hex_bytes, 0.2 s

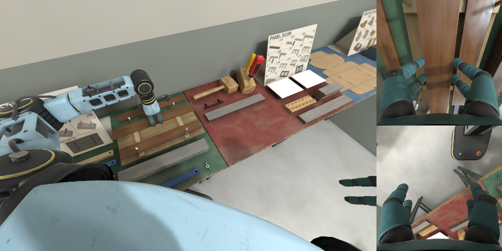R 439 327 7, 0 100 0, -96 0 27, 112, tips 19 -66 131, 19 66 131, -19 66 131, -19 -66 131. L -162 514 359, 0 100 0, 41 0 -91, 48, tips 19 31 130, 19 -34 131, -19 -33 131, -19 31 131. Base. Head 16 58. Camera 618, 0 85 53, 100 0 0

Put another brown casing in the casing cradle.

8008008008008008000008008008008008008008008008008008008007FF7FE8CE800800800B38800800800800800800800800800800800800800800800800800
